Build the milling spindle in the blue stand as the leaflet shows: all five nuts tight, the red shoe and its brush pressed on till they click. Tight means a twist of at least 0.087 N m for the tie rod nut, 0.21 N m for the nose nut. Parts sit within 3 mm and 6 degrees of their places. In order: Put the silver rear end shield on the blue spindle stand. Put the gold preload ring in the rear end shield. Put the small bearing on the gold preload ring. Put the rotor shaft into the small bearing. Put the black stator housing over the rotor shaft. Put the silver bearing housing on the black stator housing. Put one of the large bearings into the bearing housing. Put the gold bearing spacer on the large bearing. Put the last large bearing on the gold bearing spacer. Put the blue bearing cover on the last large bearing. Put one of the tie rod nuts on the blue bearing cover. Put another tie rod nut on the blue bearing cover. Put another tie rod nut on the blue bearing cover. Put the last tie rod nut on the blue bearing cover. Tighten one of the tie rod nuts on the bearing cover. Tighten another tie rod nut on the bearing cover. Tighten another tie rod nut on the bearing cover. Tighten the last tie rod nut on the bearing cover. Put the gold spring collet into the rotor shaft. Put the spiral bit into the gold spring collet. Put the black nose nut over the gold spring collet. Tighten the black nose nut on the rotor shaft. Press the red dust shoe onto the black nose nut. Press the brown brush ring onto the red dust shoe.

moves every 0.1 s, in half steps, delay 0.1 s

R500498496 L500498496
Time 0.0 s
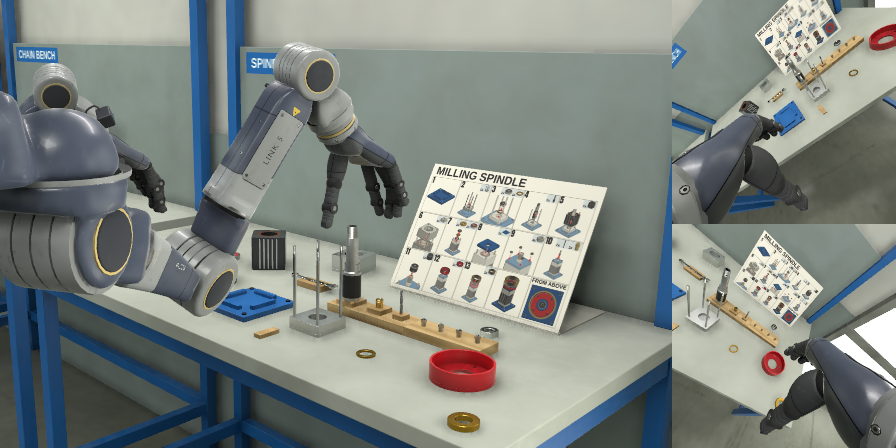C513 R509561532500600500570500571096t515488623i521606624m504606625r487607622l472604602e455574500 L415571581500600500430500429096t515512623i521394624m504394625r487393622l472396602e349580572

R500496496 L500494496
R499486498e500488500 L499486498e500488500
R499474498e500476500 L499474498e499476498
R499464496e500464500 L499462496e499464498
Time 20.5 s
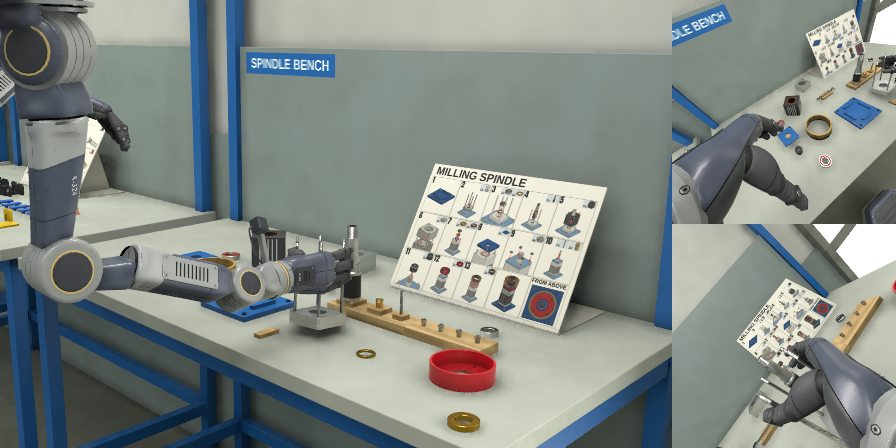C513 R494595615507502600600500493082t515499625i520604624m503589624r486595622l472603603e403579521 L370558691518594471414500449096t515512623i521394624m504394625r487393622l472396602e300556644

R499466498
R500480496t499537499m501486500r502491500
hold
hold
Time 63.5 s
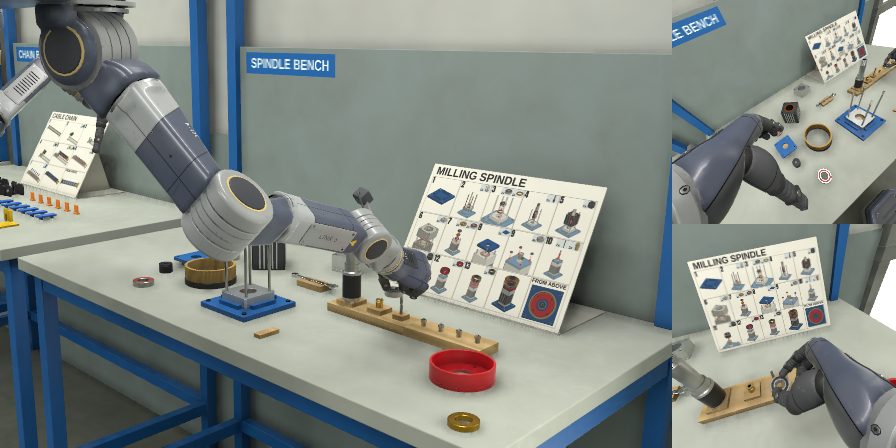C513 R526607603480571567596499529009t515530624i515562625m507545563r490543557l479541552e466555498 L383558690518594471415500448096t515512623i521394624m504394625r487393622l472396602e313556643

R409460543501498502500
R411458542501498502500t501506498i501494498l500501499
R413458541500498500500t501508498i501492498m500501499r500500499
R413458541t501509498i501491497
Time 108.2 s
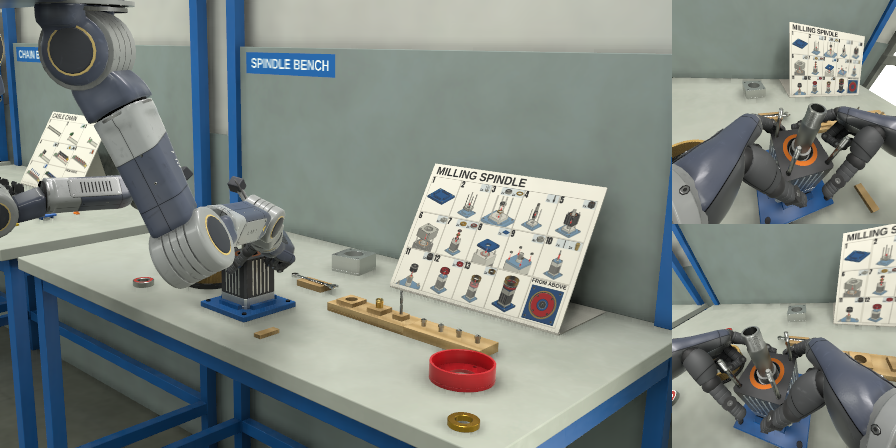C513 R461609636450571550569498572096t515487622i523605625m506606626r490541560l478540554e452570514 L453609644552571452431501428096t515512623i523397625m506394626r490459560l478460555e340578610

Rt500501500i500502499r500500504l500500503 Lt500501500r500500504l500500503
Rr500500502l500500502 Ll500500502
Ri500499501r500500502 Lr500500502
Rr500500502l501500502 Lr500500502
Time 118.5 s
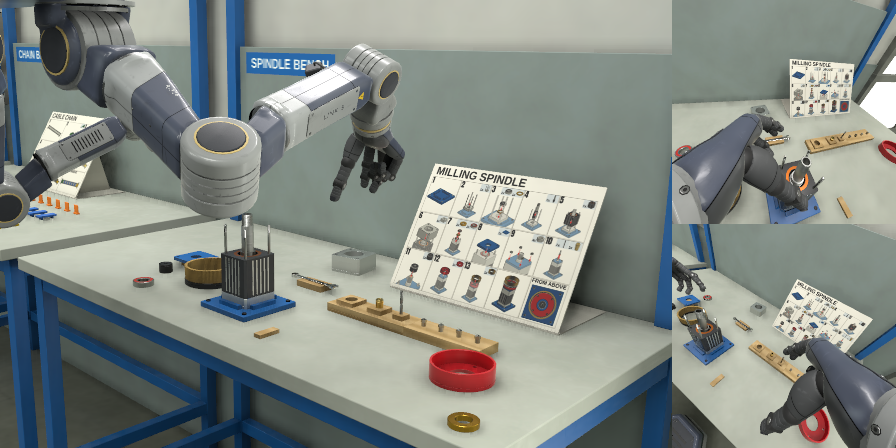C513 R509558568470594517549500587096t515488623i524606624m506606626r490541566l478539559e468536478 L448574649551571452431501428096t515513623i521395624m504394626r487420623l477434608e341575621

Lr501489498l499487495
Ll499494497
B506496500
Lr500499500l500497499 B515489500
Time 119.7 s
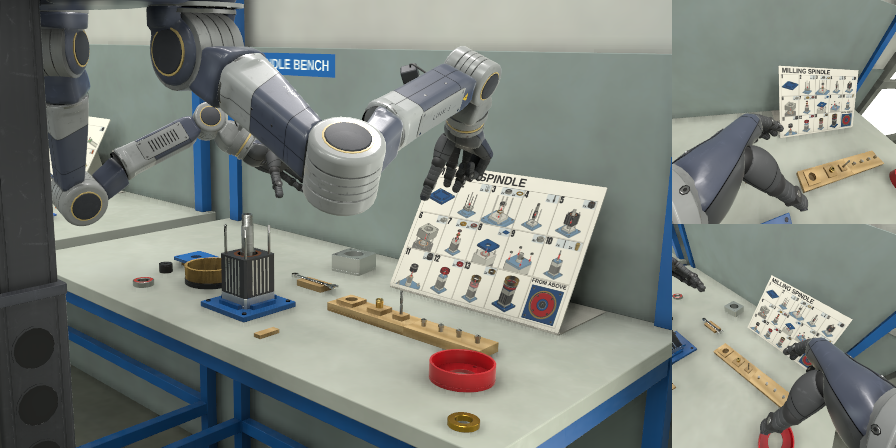C513 R551559574470594517549500587096t515488623i524606624m506606626r490541566l478539559e513536484 L490574655551571452430501428096t515513623i521395624m504394626r488393622l472397603e386575628

B535473500
R493496498 B527479500
B518487500
hold
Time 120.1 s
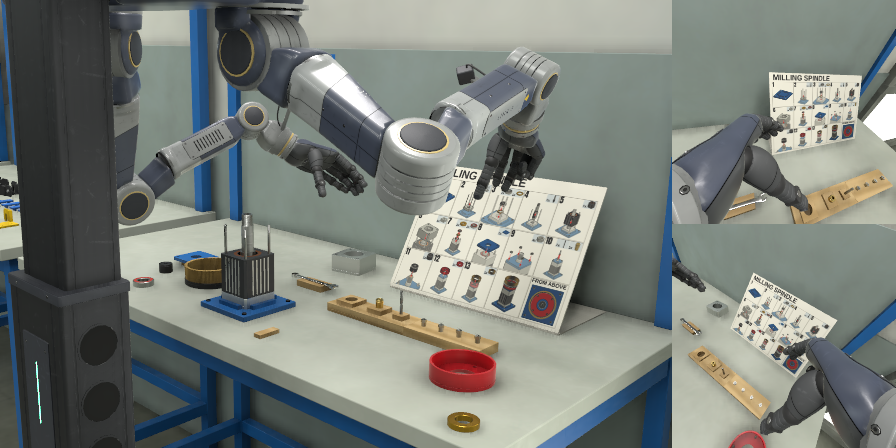C513 R570559577470594517549500587096t515488623i524606624m506606626r490541566l478539559e528536486 L508574658551571452430501428096t515513623i521395624m504394626r488393622l472397603e401575630

hold
hold
hold
hold
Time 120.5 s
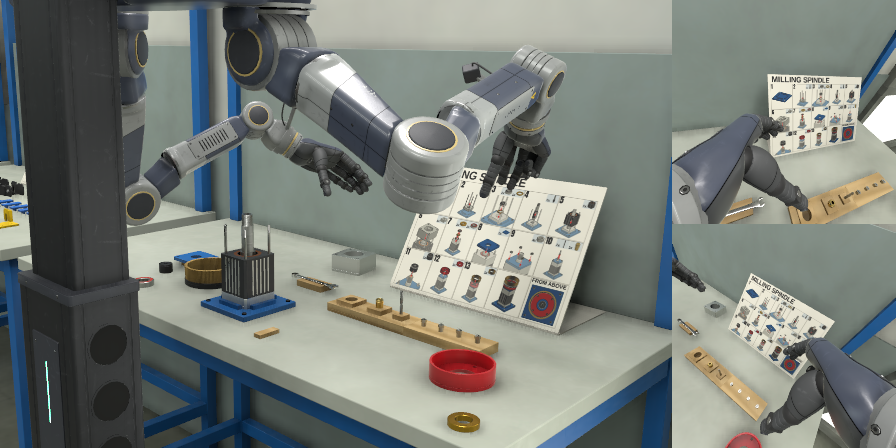C513 R568558577471594517549499587096t515488623i524606624m506606626r490541566l478539559e528536487 L507574658552571452430502428096t515513623i521395624m504394626r488393622l472397603e401575631

hold
hold
L496498500
hold
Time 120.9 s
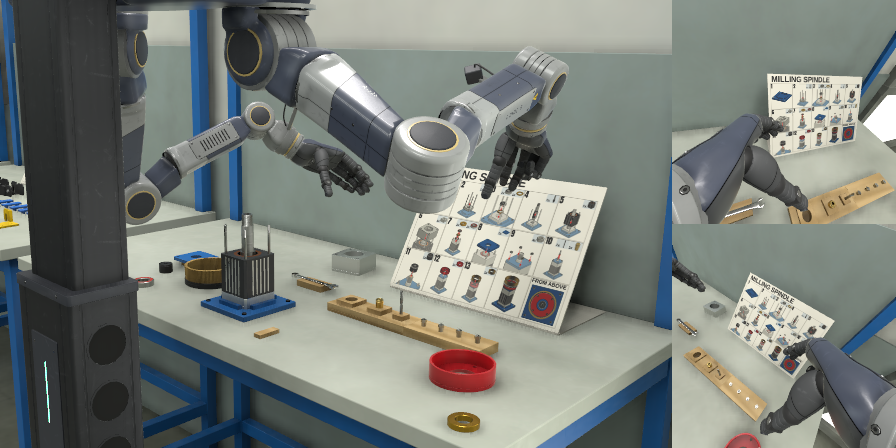C513 R570559577470594517549500587096t515488623i524606624m506606626r490541566l478539559e528536487 L509574658551571452430501428096t515513623i521395624m504394626r488393622l472397603e401575631

hold
hold
L501516519505498507500t500498501i500503502r500503500l500501500
L505532541512496515500t500494502i500505502m500501500
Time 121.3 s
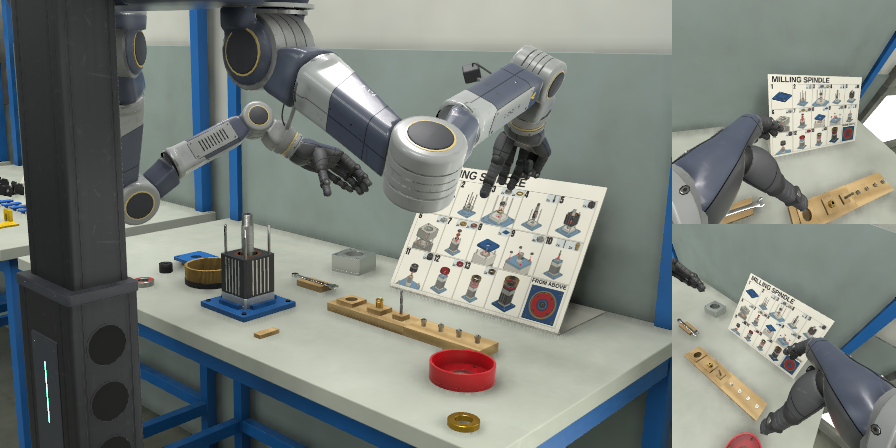C513 R569558577470594517549500587096t515488623i524606624m506606626r490541566l478539559e528536487 L508574658552571452430502428096t515513623i521395624m504394626r488393622l472397603e401575631

L505546560516496520500t500497501i500502501m500503500
L506554573520494525500l499497499
L505560577522492526500
L506560579522492526500
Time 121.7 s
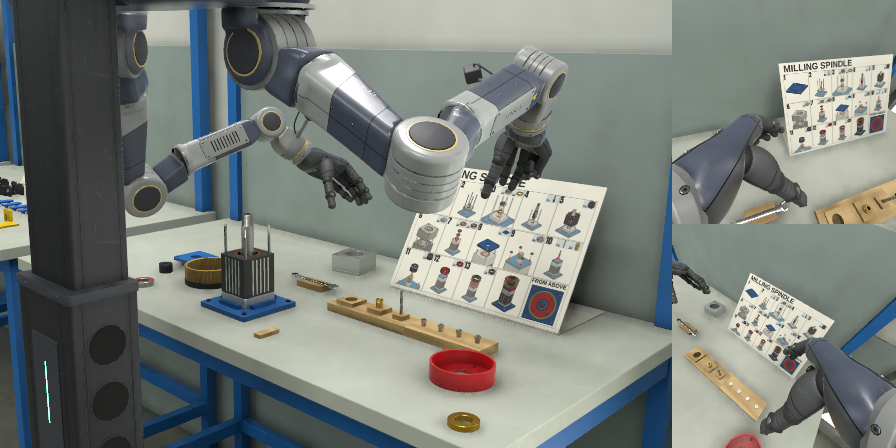C513 R570558577470594517549500587096t515488623i524606624m506606626r490541566l478539559e528536487 L510586673540584464433500426096t515509624i521397625m504397625r488396622l472399604e405570641

L508562578523492528500
L508562578523492528500
L508562578523494528500
L507564576523494528500e543462540
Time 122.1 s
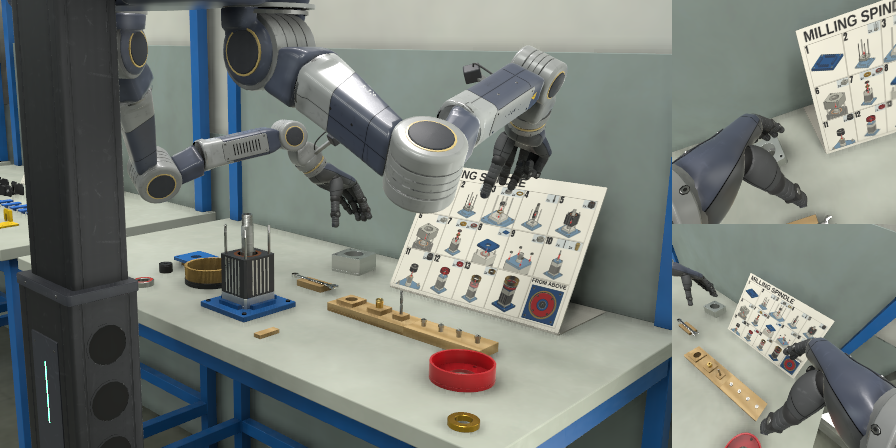C513 R569558577470594517549500587096t515488623i524606624m506606626r490541566l478539559e528536487 L511600691522595480437499422096t515509624i521397625m504397625r488396622l472397603e413564650

L507562574522492526500
L505556571521492522500
L505542554517494517500
L503530535511496513500
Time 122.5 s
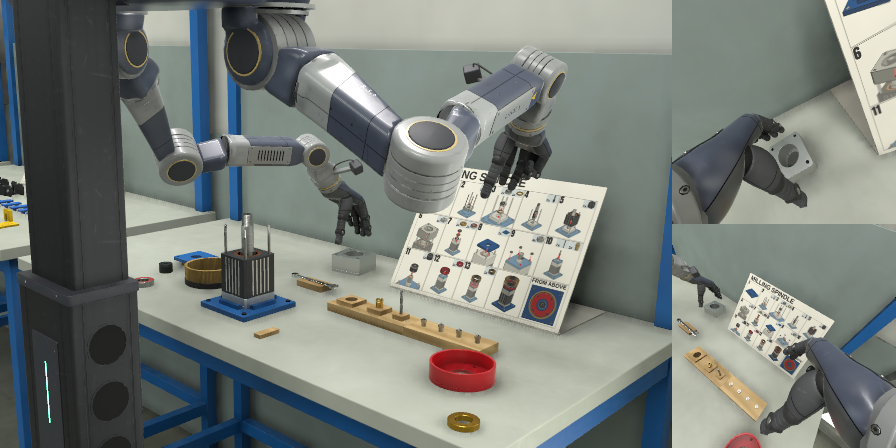C513 R570558577470594517549500587096t515488623i524606624m506606626r490541566l478539559e528536487 L512613708505600496441499419096t515509624i521397625m504397625r488396622l472397603e424556655

L500516517507498506500
L498504505
hold
hold
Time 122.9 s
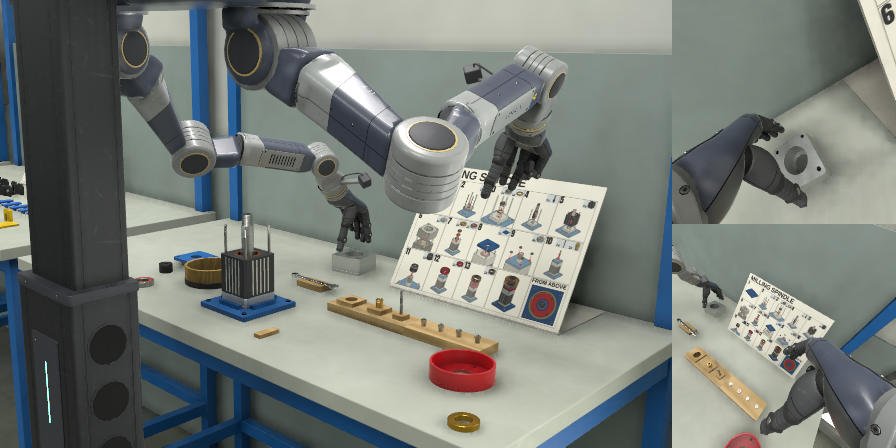C513 R570558577470594517549500587096t515488623i524606624m506606626r490541566l478539559e528536487 L513617711500600500442500418096t515509624i521397625m504397625r488396622l472397603e426554656

hold
hold
hold
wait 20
L497520499501500502500
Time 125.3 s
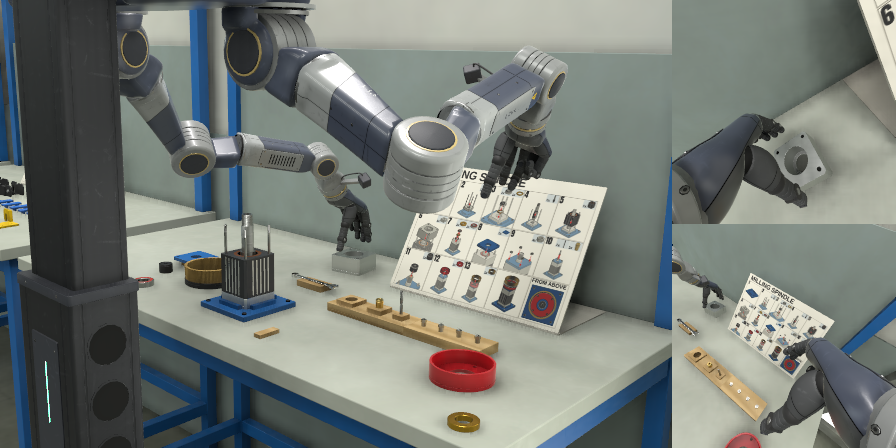C513 R569558577470594517549500587096t515488623i524606624m506606626r490541566l478539559e528536487 L513616711500600500442500418096t515509624i521397625m504397625r488396622l472397603e426554656

L499540496
L499542496
L497530499
L496516500
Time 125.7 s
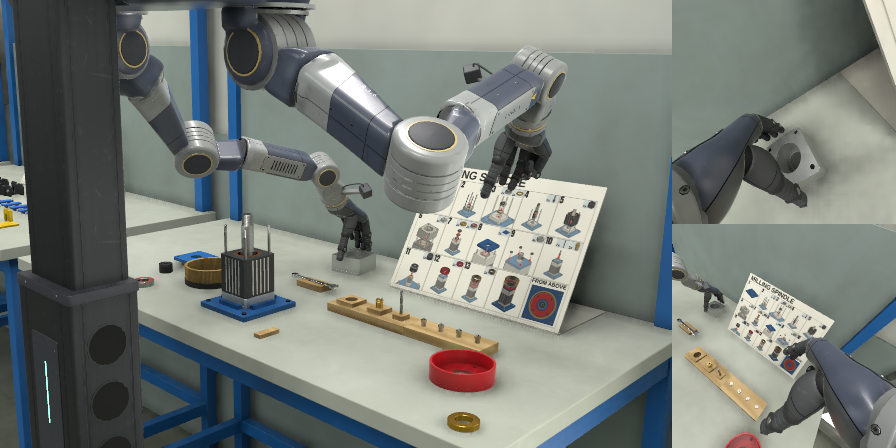C513 R570558577470594517549500587096t515488623i524606624m506606626r490541566l478539559e528536487 L513624711499600500442500418096t515509624i521397625m504397625r488396622l472397603e429555654

L497504499
hold
Lt500495501i500505501m500504500r500504500l500501501
Lt500494501i500506501
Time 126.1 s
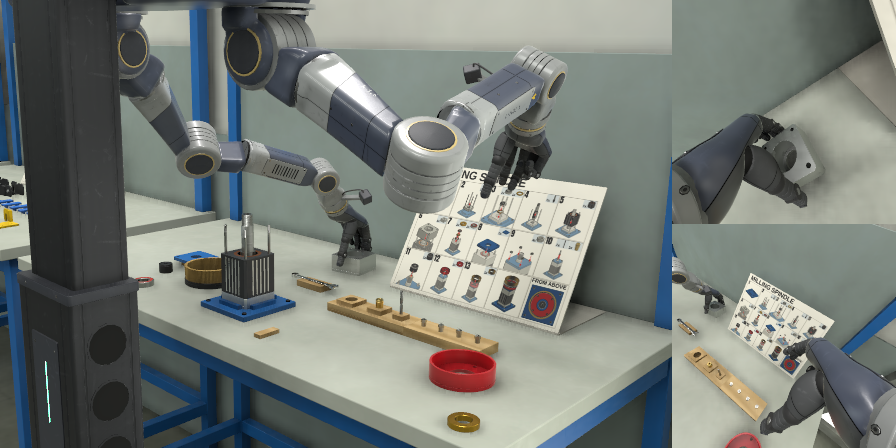C513 R569558577470594517549500587096t515488623i524606624m506606626r490541566l478539559e528536487 L513625711499600500442500418096t515508624i521398625m504398625r488397622l472397603e430554654

Lt500495500i500505500m500504500r500504500l500502501
Lt500497500i500503500m500505500r500504500l500504502
Lt500497500i500503500r500505500l500504502
Lt500496500i500504500m500505500l500505502
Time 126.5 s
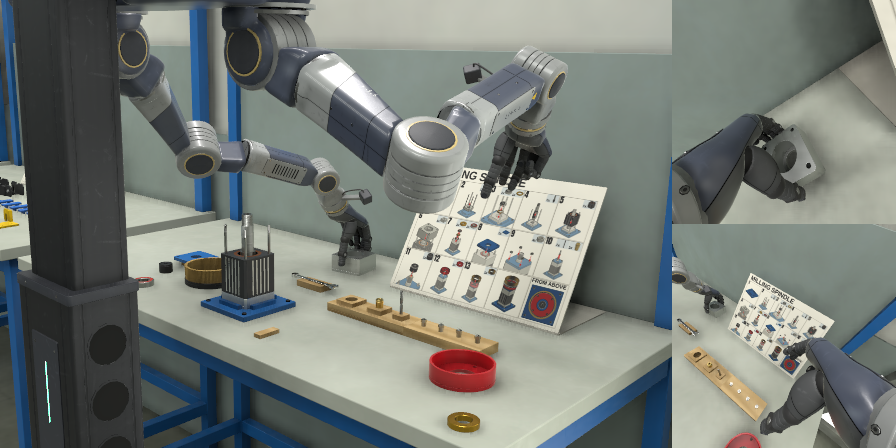C513 R570558577470594517549500587096t515488623i524606624m506606626r490541566l478539559e528536487 L513625711500600500442500418083t515502625i521404626m504404625r488403622l472403606e430554654

Lm500505500r500505500l500505502
Lt500497500i500500499m500505500r500505500l500505502
Lt500497500i500498500m499500500l500506501
Lt500494501i500502501m500501500r499500500l500499500
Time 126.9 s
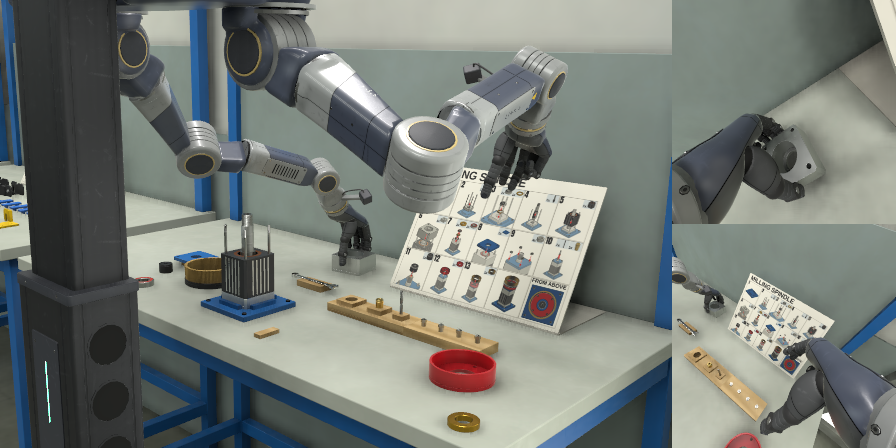C513 R570558577470594517549500587096t515488623i524606624m506606626r490541566l478539559e528536487 L513625711500600500442500418078t515500625i521406625m504407625r488407622l473410609e430554654

Lt501481500i500510501m500504500r500502500
Lt501469498i499517500m500509499r500504500l500497499
Lt501468497i499516500m500510499
Lt501468497i499517500m500511499r500505500l499500500
Lr500505500
